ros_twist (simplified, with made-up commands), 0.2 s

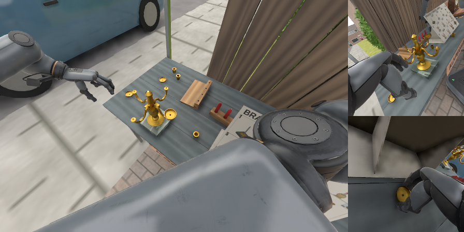R 56 -559 16, 0 0 -100, 17 98 0, 44, tips 17 14 124, 26 75 124, 6 74 124, -13 40 61. L 552 131 205, -25 -19 -95, -1 98 -19, 67, tips 17 -5 124, 27 -88 125, 6 -88 125, -13 -40 66. Base. Head -23 59. Camera 112 -26 596, 47 -20 -86, -39 -92 0

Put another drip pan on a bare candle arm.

right_twist: {linear: {x: 0.007, y: -0.018, z: 0.057}, angular: {x: 0.00, y: 0.00, z: 0.00}}
right_gripper: {position: 0.029}
right_thumb: {thumb_x: 0.000, thumb_y: 0.000, thumb_z: 0.000}
right_index: {index_x: 0.000, index_y: 0.000, index_z: 0.000}
right_middle: {middle_x: 0.000, middle_y: 0.000, middle_z: 0.000}
right_ring: {ring_x: 0.000, ring_y: 0.000, ring_z: -0.010}
left_twist: {linear: {x: 0.000, y: 0.000, z: 0.000}, angular: {x: 0.00, y: 0.00, z: 0.00}}
left_gripper: {position: 0.067}
left_thumb: {thumb_x: 0.000, thumb_y: 0.000, thumb_z: 0.000}
left_index: {index_x: 0.000, index_y: 0.000, index_z: 0.000}
left_middle: {middle_x: 0.000, middle_y: 0.000, middle_z: 0.000}
left_ring: {ring_x: 0.000, ring_y: 0.000, ring_z: 0.000}
cmd_vel: {linear: {x: 0.000, y: 0.000}, angular: {z: 0.00}}
head: {pan: 0.00, tilt: 0.00}
